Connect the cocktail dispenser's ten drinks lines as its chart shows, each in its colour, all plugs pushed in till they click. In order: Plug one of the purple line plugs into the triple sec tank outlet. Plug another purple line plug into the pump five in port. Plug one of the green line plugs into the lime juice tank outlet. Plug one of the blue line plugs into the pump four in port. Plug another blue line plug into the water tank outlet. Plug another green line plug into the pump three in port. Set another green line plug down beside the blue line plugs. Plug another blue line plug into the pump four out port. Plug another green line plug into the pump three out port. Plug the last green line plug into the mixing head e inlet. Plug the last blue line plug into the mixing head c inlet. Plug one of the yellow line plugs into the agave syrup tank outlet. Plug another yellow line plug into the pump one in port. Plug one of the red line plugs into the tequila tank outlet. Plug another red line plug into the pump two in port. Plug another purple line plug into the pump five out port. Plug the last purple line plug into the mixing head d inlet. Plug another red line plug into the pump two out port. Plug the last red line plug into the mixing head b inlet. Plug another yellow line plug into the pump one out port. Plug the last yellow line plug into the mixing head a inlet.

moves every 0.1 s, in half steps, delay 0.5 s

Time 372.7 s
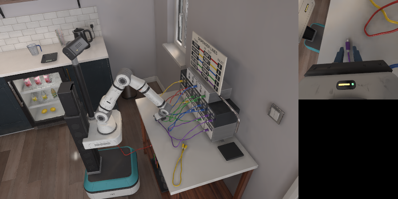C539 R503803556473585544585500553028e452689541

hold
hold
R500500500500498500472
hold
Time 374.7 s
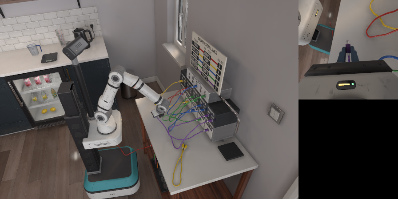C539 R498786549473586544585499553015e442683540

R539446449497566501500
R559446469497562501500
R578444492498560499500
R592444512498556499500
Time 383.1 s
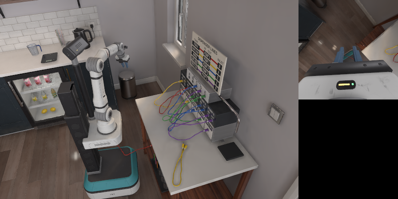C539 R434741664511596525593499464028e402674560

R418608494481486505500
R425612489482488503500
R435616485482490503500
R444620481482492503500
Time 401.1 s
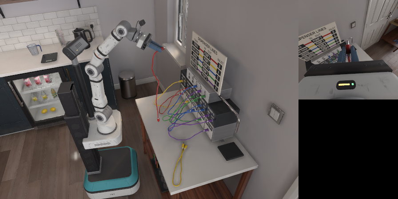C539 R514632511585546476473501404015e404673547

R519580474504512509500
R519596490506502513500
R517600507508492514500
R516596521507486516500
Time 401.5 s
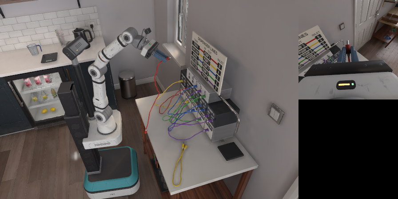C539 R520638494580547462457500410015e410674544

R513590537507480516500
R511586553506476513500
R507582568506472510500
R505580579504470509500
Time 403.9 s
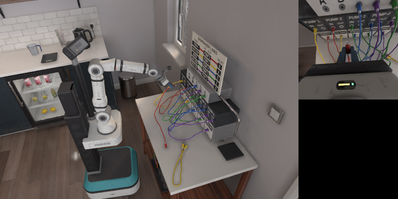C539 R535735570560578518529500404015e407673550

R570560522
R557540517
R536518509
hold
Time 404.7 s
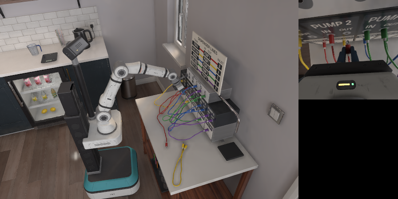C539 R560763585546588513527501404015e444685559

hold
hold
R507494504
R513490505
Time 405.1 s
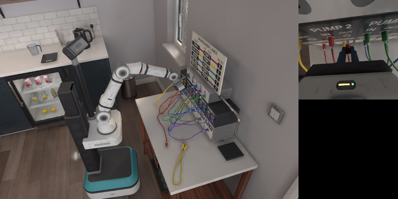C539 R561763585547587514527501404015e446686559

R518494506
R516500505
R514506504
R514504504
R518502506
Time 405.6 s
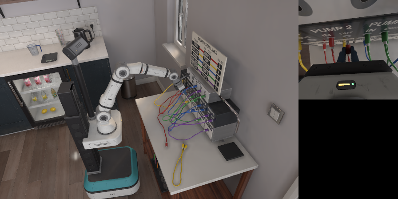C539 R562762586547587514527501404015e446686560

R521500508
R526500508
R526500508
R526500508
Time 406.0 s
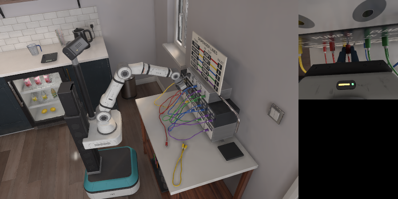C539 R565762587547587514527501404015e449687560

hold
R510500503
R497498501
R496498500
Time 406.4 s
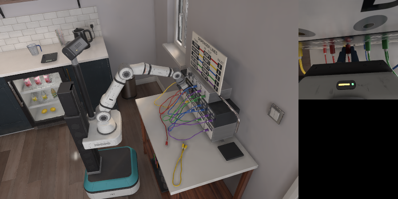C539 R567762587545588513527500404015e452689561

hold
hold
R498498499
hold
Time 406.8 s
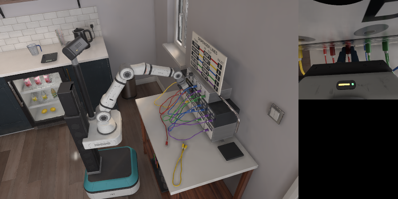C539 R568762588546588513527501404015e453690561

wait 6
R498498499500500500513
hold
hold
hold
R500500500
R489482498
R473450494
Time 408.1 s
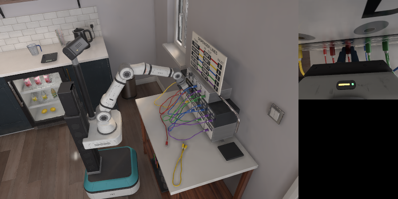C539 R568762588547587514527500404015e452689561

R447424488500504500500
R422416483500510500500
R414422462500522500500
R419424433500538500500
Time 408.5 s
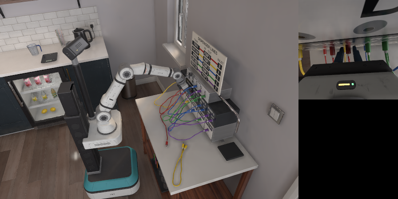C539 R568762587547587514527500404028e452689561

R429434406500552500500
R430440397500558500500
R426456393500560500500
R421476388499562502500
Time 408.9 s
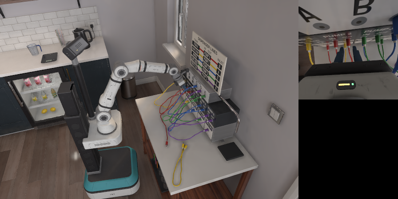C539 R559750585547587512524500403028e441683559

R421508388499562502500
R424538392497560501500
R425562397497556501500
R428572401497554501500
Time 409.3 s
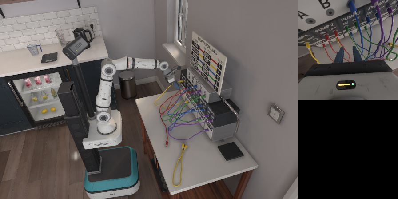C539 R543736570549587498494501400028e423676554

R429576404500554500500
R429576404500554500500
R428576405499554502500
R427576407499554502500
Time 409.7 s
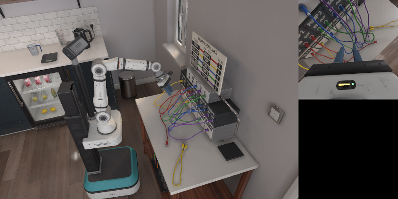C539 R528736548544587478454501411028e410674551

R428580408499554502500
R429582411499552502500
R431584412497552501500
R433584413498552499500
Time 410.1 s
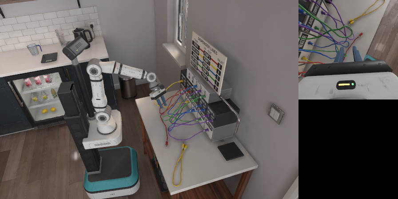C539 R513751529534587463425501434028e404673549

R474580437500542500500
R540572475500528500500
R594562508499514502500
R612552525
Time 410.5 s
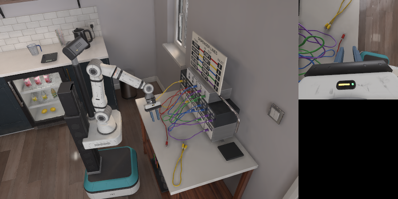C539 R499766511518587454406500465028e406673548

R600538527
R578528524
R553516517
R526508508
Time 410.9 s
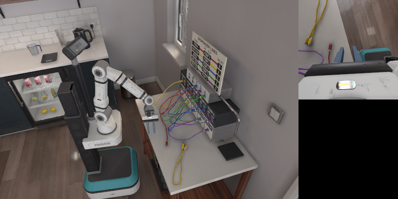C539 R494782499504587450400501493028e419675545

R508502502
hold
hold
R505524487498500499504
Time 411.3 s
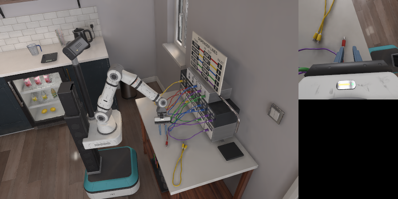C539 R513790503502587450400500495028e440682544

R509548473496498500500
R508562466
R504554470
R501540475
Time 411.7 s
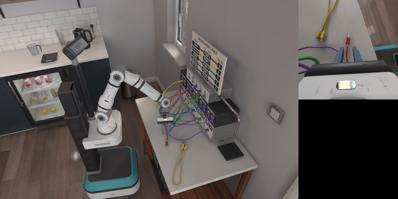C539 R517792504502587450400500495028e443683544

R502532480
R500518488
hold
hold
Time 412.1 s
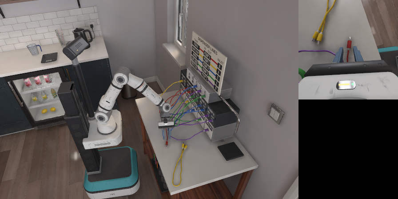C539 R518801499503586448400500494032e448686542

hold
hold
hold
hold
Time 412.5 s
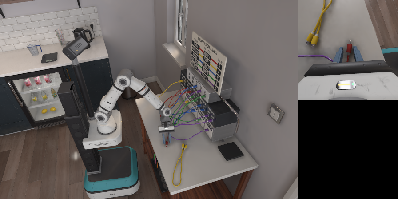C539 R518806496503586448400500494032e453689539

R500500500500500500468
hold
hold
hold
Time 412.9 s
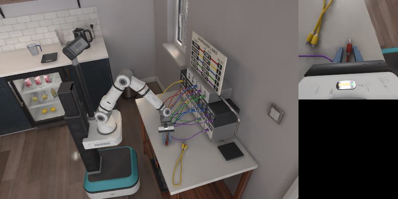C539 R518806496503586448400500494032e453689539

hold
hold
R499496502
R499476513
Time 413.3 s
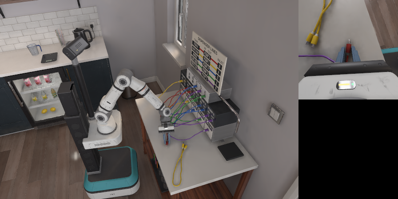C539 R518806496503586448400500494017e453689539

R496450523
R484426528
R467414520
R450412506
R438416495
R434424487
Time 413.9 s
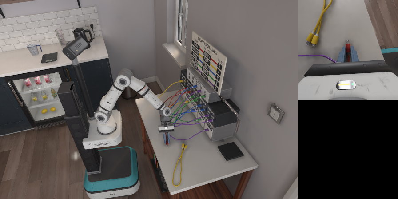C539 R518805497503586448400500494015e452689540

R437430485
R450442487
R461456491
R479474497
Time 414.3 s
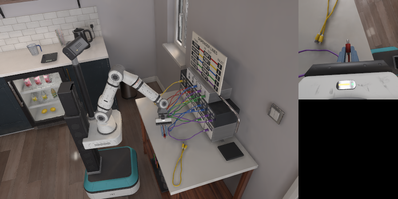C539 R513789501503586448400500494015e438681543

R490490497
hold
R498500499
hold
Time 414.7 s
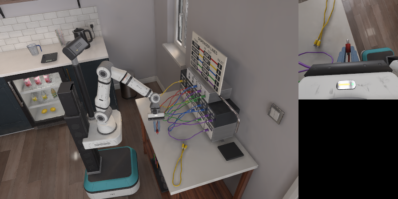C539 R500775498503586449400500494015e421676545

R500498500
hold
hold
hold
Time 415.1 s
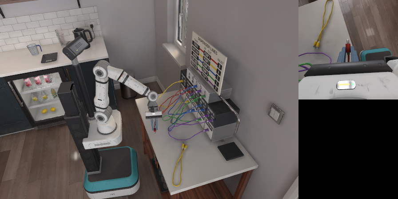C539 R497772498503586448400500494015e417675545

hold
hold
hold
hold
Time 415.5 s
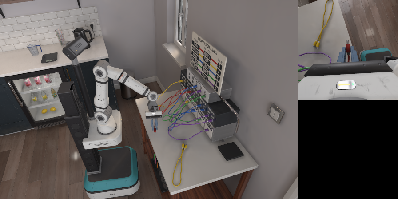C539 R497771498503586448400500494015e417675545

hold
hold
R501486522500480500500
R506470545501458498500
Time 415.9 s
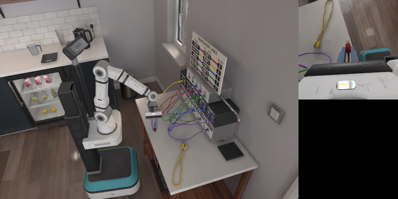C539 R497771498503586448400500494015e417675545

R509454565503442499500
R515450571502436501500
R527446578502434501500
R540442583502436501500
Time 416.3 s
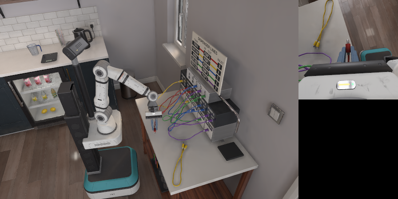C539 R497771498503586448400500494015e417675545

R555440580502444501500
R568440578502452501500
R573438577501456498500
R572440579501456498500
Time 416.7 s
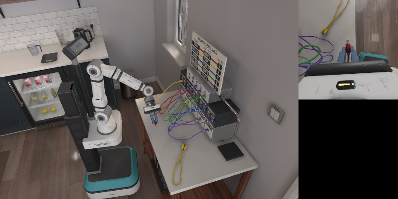C539 R499764509520586453408500460015e404673548

R572440579500454500500
R572440579500456500500
R572440579500456500500
R572444579501456498500
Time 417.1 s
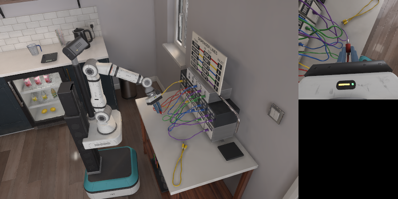C539 R509752525536586465431500428015e400673549

R575452582501454498500
R576462585501452498500
R578478589500450500500
R580494590500448500500
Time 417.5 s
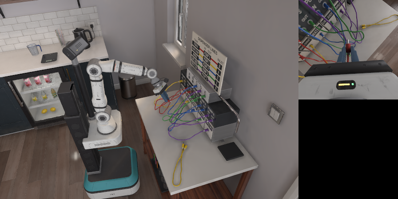C539 R524740540545586477456499410015e406673549

R580508590501450498500
R578514582501454498500
R568518562501470498500
R559520538501484498500
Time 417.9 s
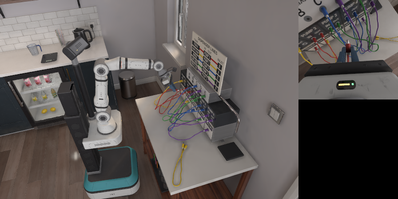C539 R539730557551586492486500401015e417675551

R537514516
R516504505
hold
R500500500
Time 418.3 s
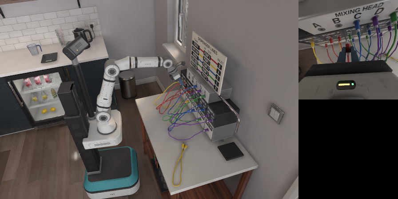C539 R555730574550586510520499402015e433679555

hold
hold
hold
hold
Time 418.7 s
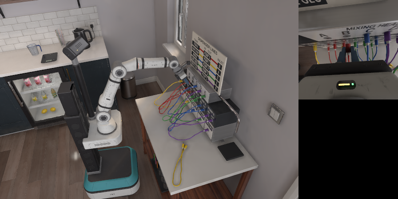C539 R563733579550586514527499404015e442683557

R503498502
R508496507
R512498507
R513502505
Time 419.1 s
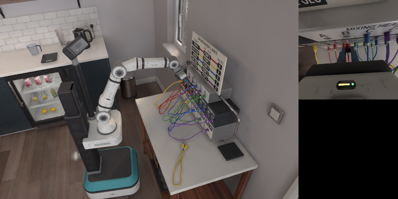C539 R563733579550585514527499404015e442683557

R512506503
R513504505
R518502506
R524502507
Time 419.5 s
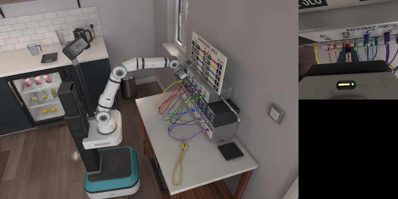C539 R564733580550585513527499404015e443683557

R526502508
R527502509500500500500
R526502508
R518502506
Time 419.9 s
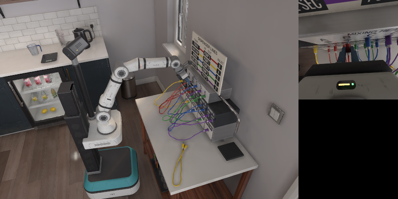C539 R566733581550585514527499404015e445685557

R509502505
R501502503
R499502502
hold
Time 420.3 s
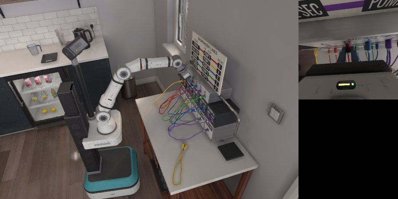C539 R569733581549586513527499404015e449687558

hold
R499502502500500500513
hold
hold
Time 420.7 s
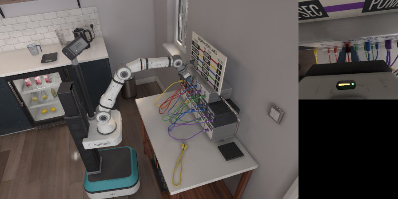C539 R569733581549586513527499404015e449687558

hold
R497494498
R485470494
R472446484500498500500
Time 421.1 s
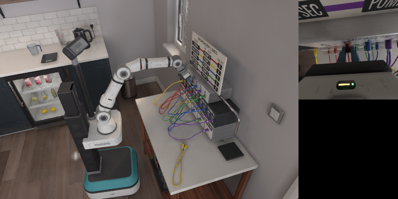C539 R569733581550586513527499404016e448686558

R466442455500492500500
R467460421502484501500
R474486393502478501500
R478500381500474500500
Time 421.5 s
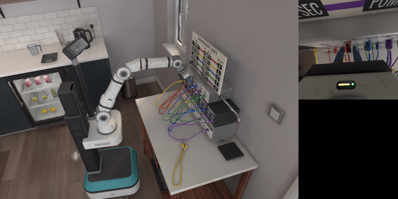C539 R569733581550586513527499404028e448686558

R479508380499472502500
R480510378499472502500
R481510376499474502500
R480512378499474502500
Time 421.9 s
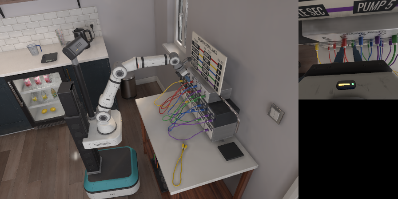C539 R563724573549586516532500405028e442683554

R482518379500474500500
R482528383500474500500
R482550391499476502500
R484570403499478502500
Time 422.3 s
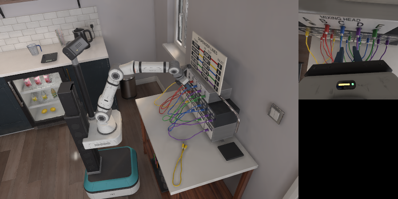C539 R558724550545586525549500413028e440682545

R485584410499480502500
R485588413500482500500
R485590413500482500500
R485592413500480500500
